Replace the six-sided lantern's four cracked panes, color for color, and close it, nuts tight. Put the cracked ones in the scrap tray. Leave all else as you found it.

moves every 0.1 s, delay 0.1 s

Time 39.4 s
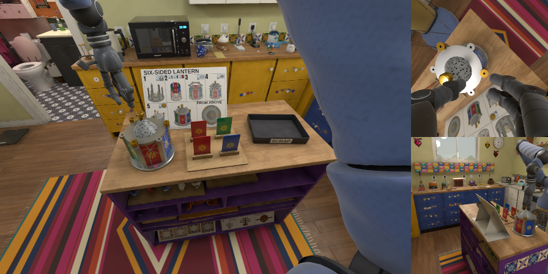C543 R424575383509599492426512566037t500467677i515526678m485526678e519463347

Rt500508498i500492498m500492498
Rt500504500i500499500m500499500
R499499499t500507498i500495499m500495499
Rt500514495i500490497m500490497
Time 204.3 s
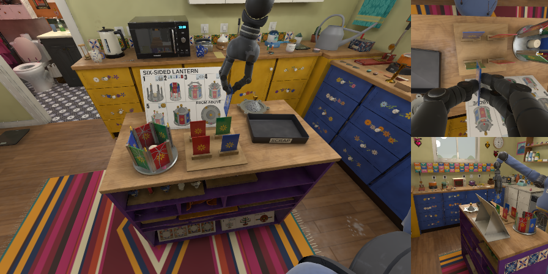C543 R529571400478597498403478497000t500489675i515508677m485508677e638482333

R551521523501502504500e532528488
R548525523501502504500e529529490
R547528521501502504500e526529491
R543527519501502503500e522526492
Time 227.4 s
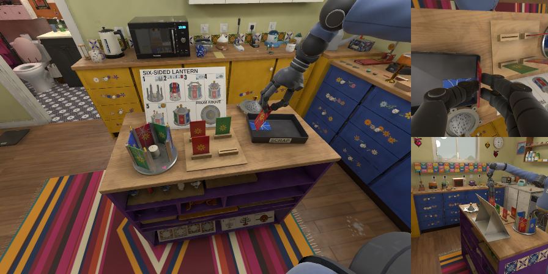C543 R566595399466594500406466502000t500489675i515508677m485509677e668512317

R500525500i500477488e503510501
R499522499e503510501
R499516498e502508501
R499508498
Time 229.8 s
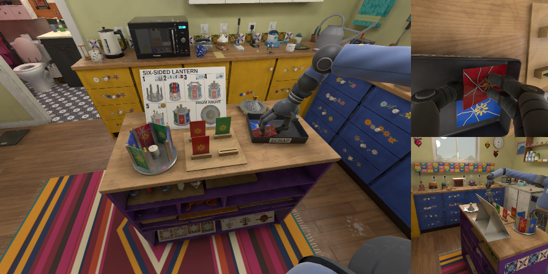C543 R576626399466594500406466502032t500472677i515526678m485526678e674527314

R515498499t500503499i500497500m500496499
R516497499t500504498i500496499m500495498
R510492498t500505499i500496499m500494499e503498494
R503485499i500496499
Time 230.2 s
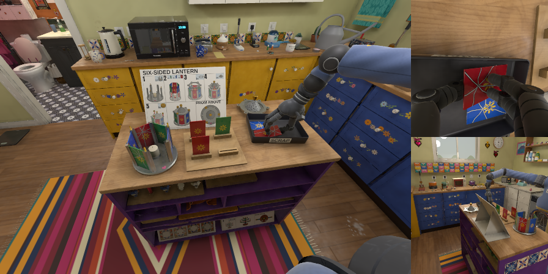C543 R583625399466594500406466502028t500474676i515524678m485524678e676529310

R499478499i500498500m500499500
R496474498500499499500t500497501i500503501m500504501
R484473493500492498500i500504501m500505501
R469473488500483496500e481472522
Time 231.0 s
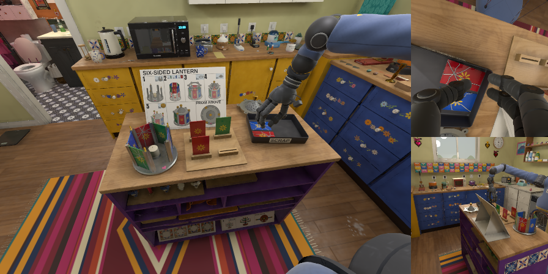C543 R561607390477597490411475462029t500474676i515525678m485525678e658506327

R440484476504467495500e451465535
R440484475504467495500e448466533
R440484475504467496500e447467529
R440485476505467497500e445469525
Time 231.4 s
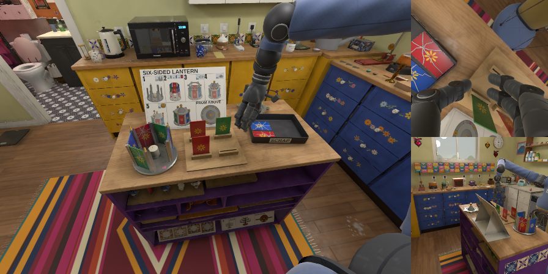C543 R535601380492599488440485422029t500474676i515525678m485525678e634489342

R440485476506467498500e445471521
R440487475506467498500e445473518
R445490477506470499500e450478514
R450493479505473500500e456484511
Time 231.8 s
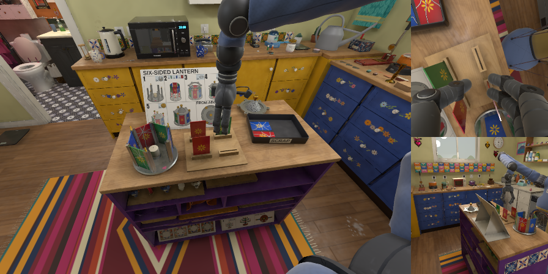C543 R509595370501600495486495401029t500474676i515525678m485525678e608476350

R462496484503479501500e469490507
R476498489502486501500
R489499494
R496499498500499501500
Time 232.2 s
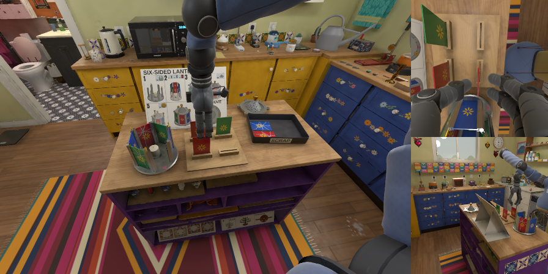C543 R495594364502600500514500401029t500474676i515525678m485525678e597472352

R499499499500500501500
hold
R499499499t500503500i500497500m500496500
R499504500t500503499i500498499m500497499
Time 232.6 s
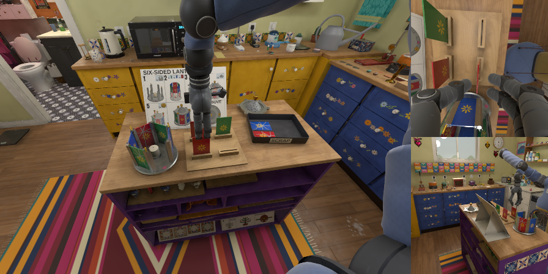C543 R495594364501600500515500401029t500474676i515525678m485525678e597472352

R499510500t500512496i500491497m500490497
R499516500500499500500t500501500i500499500m500498500
R499520501t500508497i500493498m500493498
R499518500t500497502i500501501m500502501
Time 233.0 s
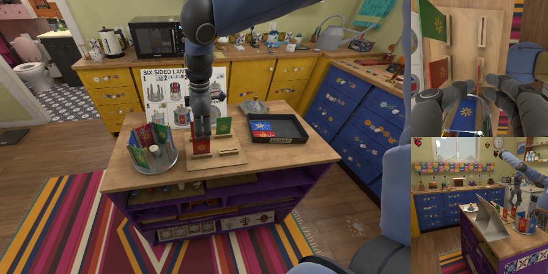C543 R495600364501600500515500401017t500480675i515520677m485519677e596476356

R499513500t500502500i500499500m500498500
R499506499500500501500t500496503i500502502m500503502e501504502
Re502501500
Rt500497501i500501501
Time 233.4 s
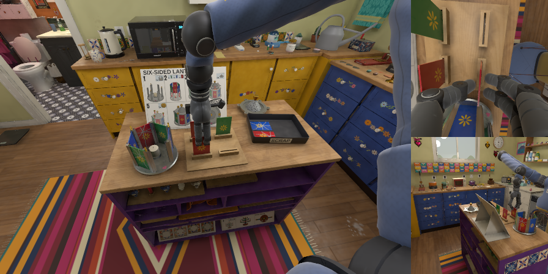C543 R495605364500600500515500401017t500480676i515520678m485519678e596478357

R499499499m500501500
hold
hold
Rt500505500i500495500m500495500
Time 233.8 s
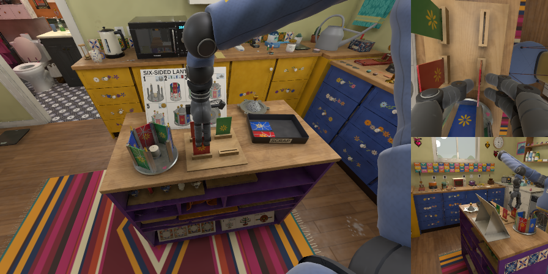C543 R495605365500600500515500401020t500478676i515520678m485520678e596478357

hold
Rt500505500i500495500m500495500
Rt500505500i500495500m500495500
Rt500505500i500495500m500495500
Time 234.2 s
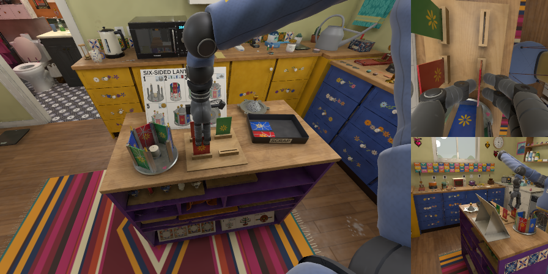C543 R495605365500600500515500401008t500484676i515514678m485514678e596478357

Rt500505500i500495500m500495500
Rt500505500i500495500m500495500
Rt500501500i500499500m500499500
Rt500510495i500492496m500492496
Rt500521489i500484492m500483492
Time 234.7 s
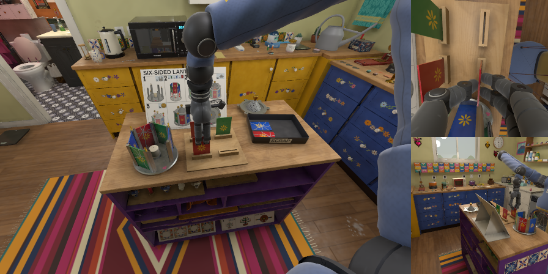C543 R495605365500600500515500401000t500489676i515510678m485509678e596478357

Rt500529483i500477488m500477488
hold
R499495499i500477488m500477488
R499488499
R499480499
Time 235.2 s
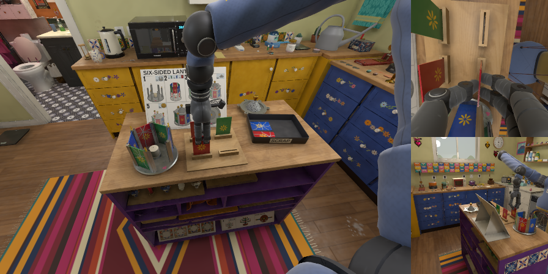C543 R495603365500600500515500401000t500490676i515509677m485509678e596477356

R500475499
R497470498500499500500
R490462495499496500500e497481487
R483455493499494500500e492476485
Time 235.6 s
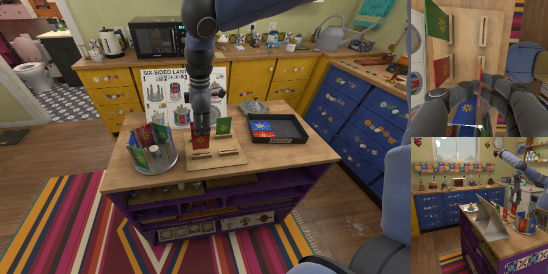C543 R493590364499600499518500402000t500490675i515509677m485509678e597471351

R478450492499492500500e489476485
R474450490498491501500e486476485
R470453489498489501500
R463463487498487501500
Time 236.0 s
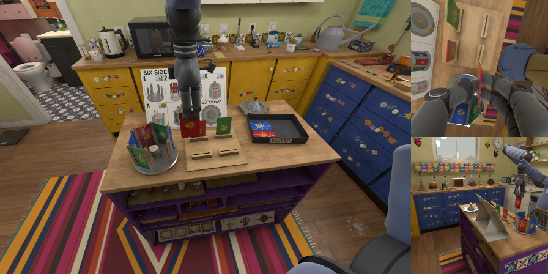C543 R482568360498600497532498405000t500490675i515509677m485509678e590459344

R453481484497483501500
R449494483496481501500e457496507
R451499483496483502500e459497506
R464502486497487502500
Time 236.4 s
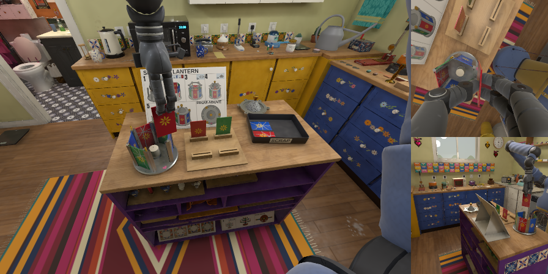C543 R461564353498600491555494417000t500490675i515509677m485509678e572455345

R482509492498493501500
R495511497499498501500
R499506499
hold
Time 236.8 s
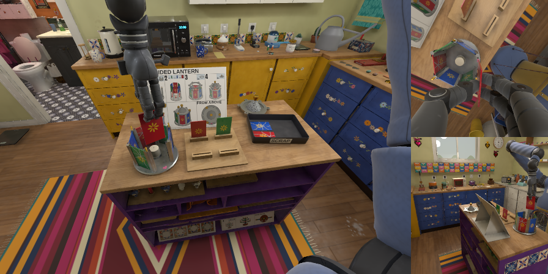C543 R457567351498599489561493421000t500490675i515509677m485509678e567457348

hold
R499503499501499501500
R500508500501499502500
R501511500
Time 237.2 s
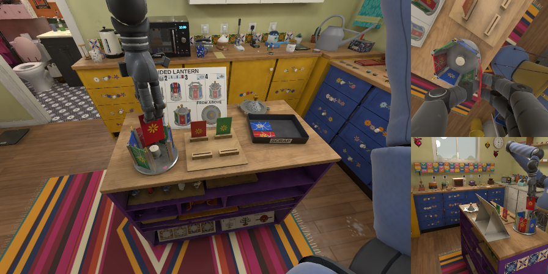C543 R457569352497599490562494422000t500490675i515509677m485509678e569458349

R500512500
R499510499
R499507498501500500500
R501503499
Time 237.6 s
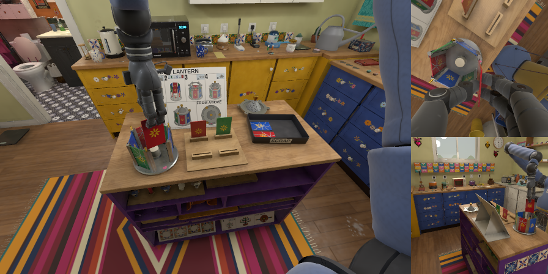C543 R457574352496599491562495422000t500490675i515509677m485509678e568461351

R502500500
R499500499501500498500
R496502497503500496500
R493503495504500495500
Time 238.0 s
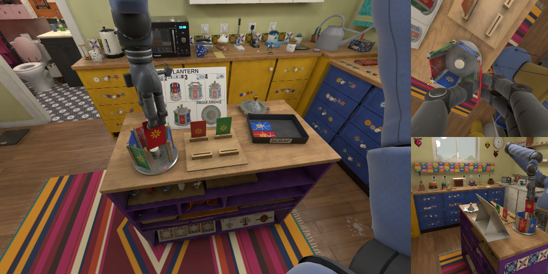C543 R457575352499600493562495421000t500490675i515509677m485509677e565460351

R494504495503500496500
R496502497502500498500
hold
hold
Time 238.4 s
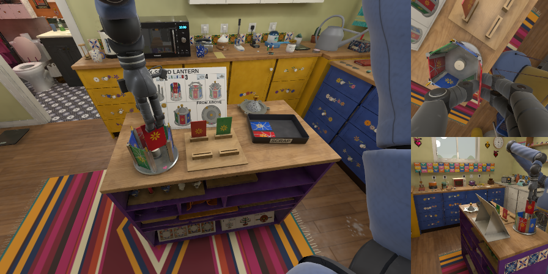C543 R456577351503600496561495421000t500490675i515509677m485509677e560458350

R499508498
R499518498e496509507
R499526499e495513510
R499531498e494517514
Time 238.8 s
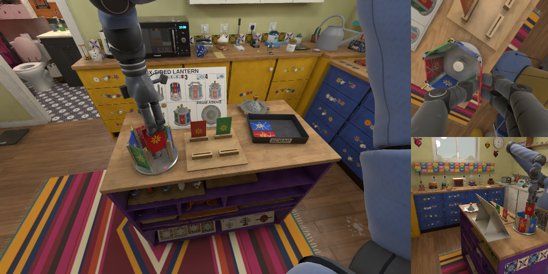C543 R455584351503600496561495421000t500490675i515509677m485509677e558461353

R500533498e494520516
R499532499e494520515
R499528499e494518513
R499523498e495515510
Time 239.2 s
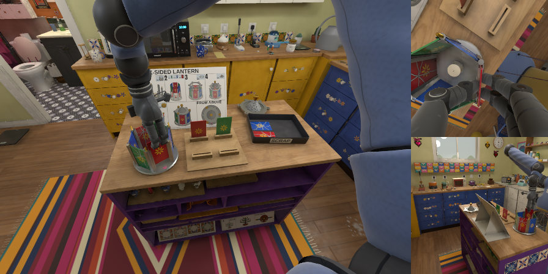C543 R455599351503600495561495421000t500490675i515509677m485509677e555469359

R499516498e497511508
R499510499e499508506
R500504499
R500501499
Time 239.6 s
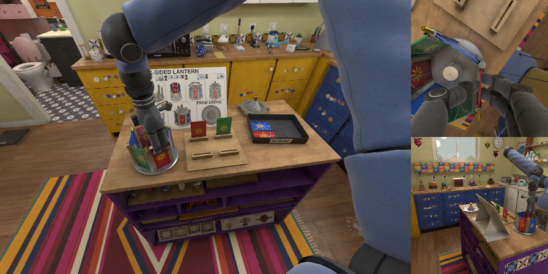C543 R456604351503600496561495421000t500490675i515509677m485509677e554473361

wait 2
R499499499t500514493i500488495m500488495
R499498499t500501500i500499500m500499500
R499496499t500499500i500501500m500501500
R499494499t500498500i500502500m500503500
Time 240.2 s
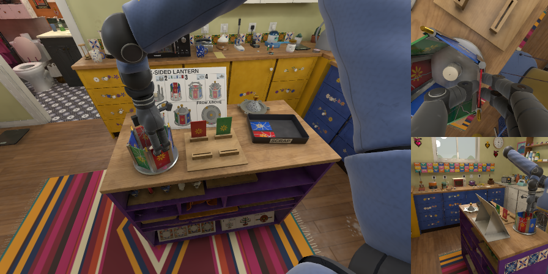C543 R456604351503600496561495421000t500488676i515511678m485511678e554472361

R499490499t500497499i500503499m500503499
R499485498t500492500i500508500m500508500
R500480498t500490500i500511500m500510500
R499477499500501500500i500508500
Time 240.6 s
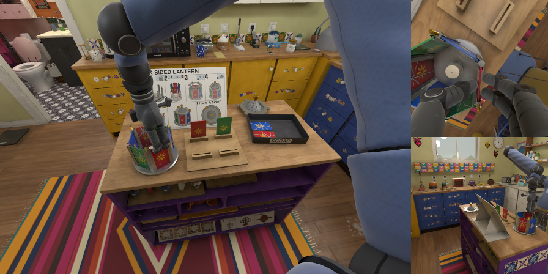C543 R456598351502600496562495421015t500481676i515518678m485518678e556469359

R494471498500508500500i500504500e503487490
R489468497500517500500t500498500
R482480496501528500500t500499501
R476494496502538500500t500499501
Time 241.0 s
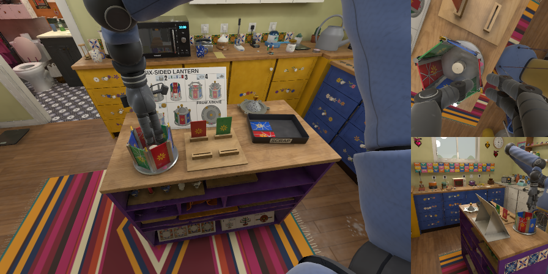C543 R451586350501600496539496408023t500477676i515522678m485522678e556465356

R473500495502542499500e477510507
R474501495502542499500e476508505
R477503494502538499500e478510506
R481506495502532500500e480513507
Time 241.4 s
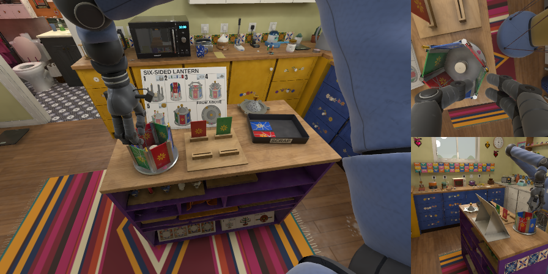C543 R440587348501600499477499403024t500476677i515522678m485522678e545469358

R488513497501518500500e487514508
R496517499500506500500e493513508
R499511499
hold
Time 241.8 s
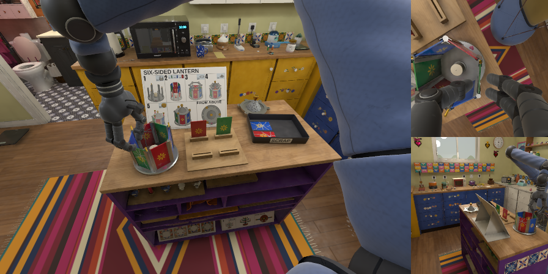C543 R437593348501600499461500408024t500476677i515522678m485522678e541473360

hold
hold
R499505499t500501500
R499512499t500504499i500498500m500498500
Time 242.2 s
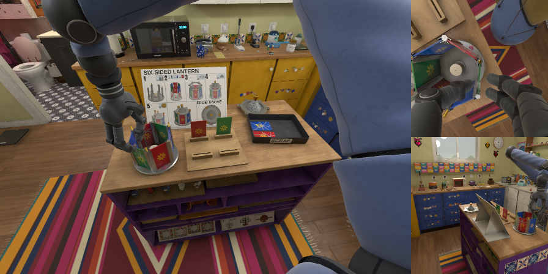C543 R437594348501600499461500408023t500476677i515522678m485522678e541474361

R500517499t500502500
R500520498t500504498i500497499m500497499
R499518498t500499500i500500501m500499500
R499513498
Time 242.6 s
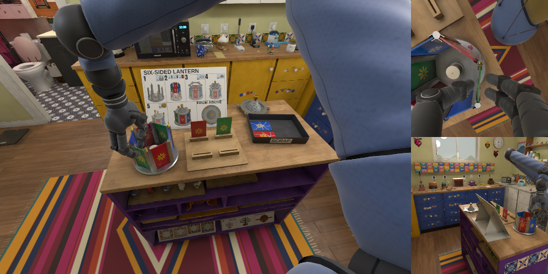C543 R437602348501600499461500408018t500480676i515520678m485520677e539479364

R500506499t500498501i500501501
hold
hold
hold
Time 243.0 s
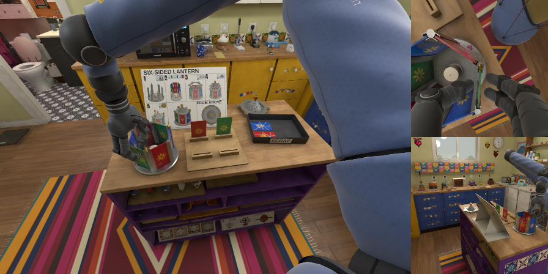C543 R438604348501600499461500408020t500478676i515521679m485520678e539481365

Rt500505500i500494499m500496500
hold
Rt500505500i500494500m500495500
Rt500505500i500495500m500495500
Rt500505500i500495500m500495500
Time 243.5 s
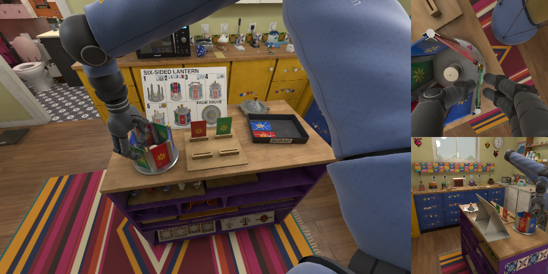C543 R438604348501600499461500408010t500483676i515515678m485516678e539480365

Rt500505500i500495500m500495500
Rt500505500i500495500m500495500
Rt500499500i500495500m500495500
R499495498t500505497i500496498m500496498
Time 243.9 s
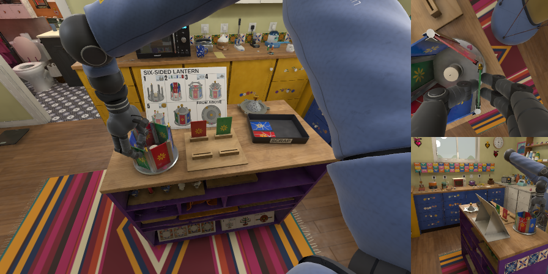C543 R438604348501600499461500408000t500488677i515510679m485511678e539480365

R499486499t500517491i500488494m500489494e504491495
R499476499t500528485i500481490m500482490e506485492
R499467499t500530483i500478488m500479489e508483491
R499464498e508482490
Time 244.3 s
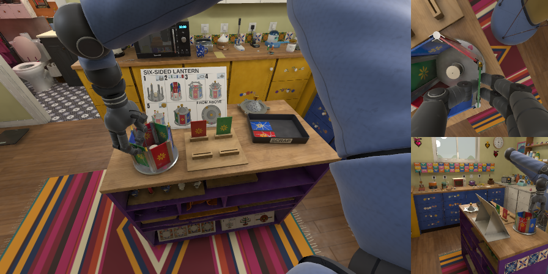C543 R438597348501600499461500408000t500489676i515509678m485509677e541474361

R499463498500499500500t500528484e508481488
R499463499
R499462499
R499461499
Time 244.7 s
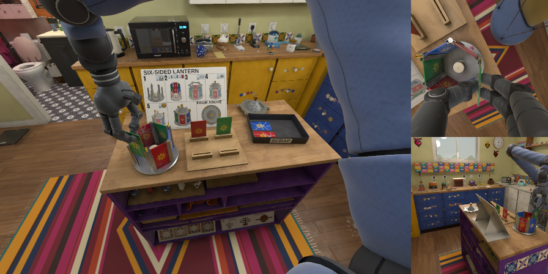C543 R437580348500600499462499407000t500490675i515509677m485509677e545466356

R501459500e507479484
R513465507499504500500e519473479
R534478517498510501500e540481486
R549490525497513502500e555499499
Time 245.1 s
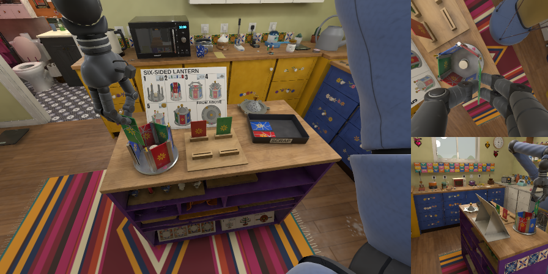C543 R442565350500600499458499409000t500490675i515509677m485509677e556456348

R554497530496514502500e559512506
R554500530496514502500e558516505
R553500528497514501500e557516502
R552500527497514501500e555516499
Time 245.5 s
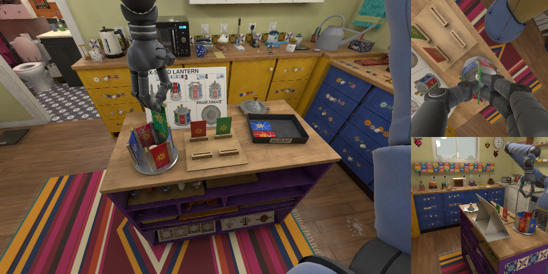C543 R466564364495600493439492421000t500490675i515508677m485509677e582462349

R553502527497514502500e555515495
R554503528497514502500e552506485
R554504528498515502500e549506483
R553504528498515502500e549515488
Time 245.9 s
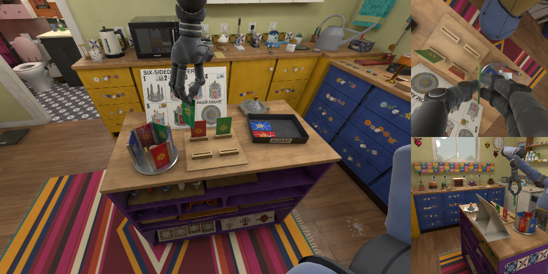C543 R490565377489599490424485437000t500490675i515508677m485509677e606466344

R553505528498514503500e548521490
R553506529498514503500e546522489
R553506528499514503500e543523488
R553506527499514502500e541523487
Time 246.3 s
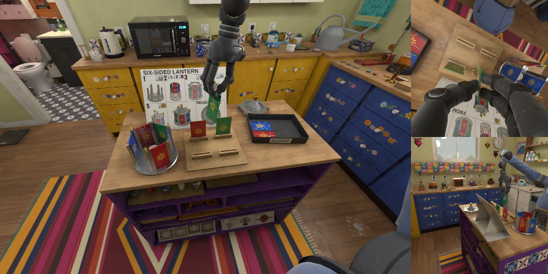C543 R514569390481598490413478456000t500490675i515508677m485509677e627476338

R553507527499514503500e538524486
R552511528499514503500e536525487
R551517527500514503500e533527489
R549523526500513502500e532529489
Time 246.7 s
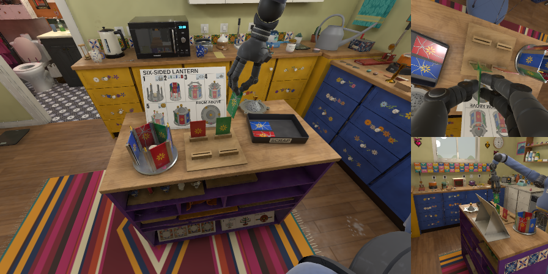C543 R538573403474596492407472476000t500490675i515508677m485509677e643487332

R547527524500513502500e528530490
R543527523500512503500e527534492
R540525520501511502500
R533521516501509501500
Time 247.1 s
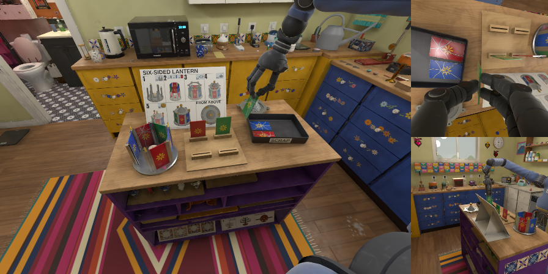C543 R558586414468595497406468495000t500490675i515508677m485509677e655501328

R521513511501506501500
R511506506501504501500
R503501501
R500499499
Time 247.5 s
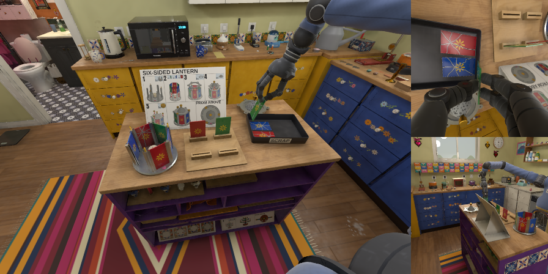C543 R567592419466594500406466503000t500490675i515508677m485509677e658505326

hold
hold
R500505499
R500513499
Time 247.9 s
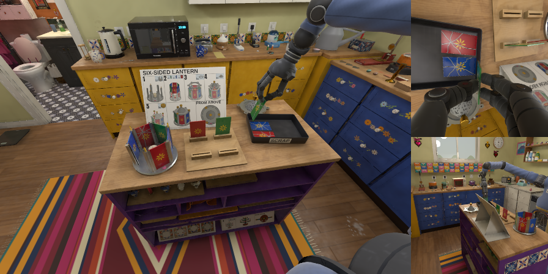C543 R567593419466594500406466502000t500490675i515509677m485509677e658506327

R501518499
R501518499e501507502
R500516499
R499512499
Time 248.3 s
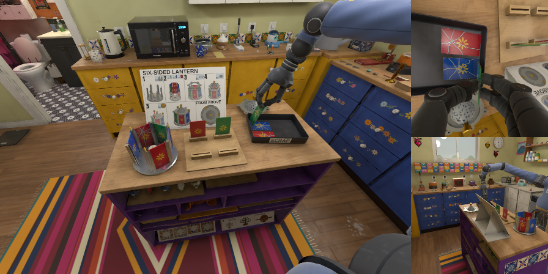C543 R568601419466594500406466502000t500490675i515509677m485509677e659509327

R500507498
hold
hold
hold
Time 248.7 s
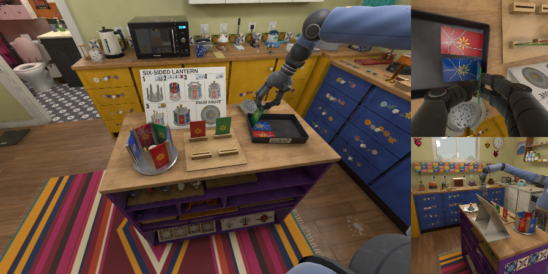C543 R568604419466594500406466502000t500490675i515509677m485509677e659510327

hold
hold
R505503499t500514493i500488494m500489495
R510508499t500500501i500499500m500499500
R511512499t500499500i500501500m500501500e506514499
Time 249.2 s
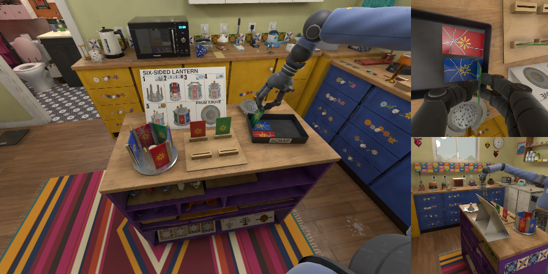C543 R570606419466594500406466502000t500489676i515509678m485510677e660511327

R509516498t500498500i500502500m500502500e506520501
R507521498t500497499i500503500m500503500e505519501
R505522499t500493499i500510500m500508500
R503520499t500485500i500517500m500515500
